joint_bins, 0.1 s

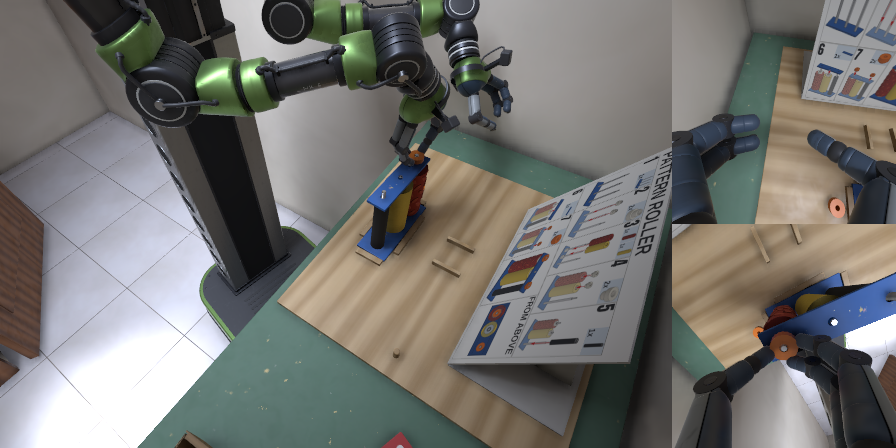R joints -49 15 88 21 -69 146, 403 205 183, 0 -1 -100, -16 -99 1, 16, tips 0 -19 143, 12 20 146, -12 9 143. L joints 48 -12 105 57 -86 39, 457 418 171, 68 18 -71, 25 -97 0, 46, tips 0 32 129, 12 -31 131, -12 -31 131. Torso joints 834. Base. Camera 737 -283 687, -48 40 -78, 67 74 -4

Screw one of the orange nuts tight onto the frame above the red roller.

128 128 128 128 128 129 0 128 128 128 128 127 127 128 131 129 128 128 128 128 128 128 93 128 128 128 128 128 128 128 128 128 128 128 128 128
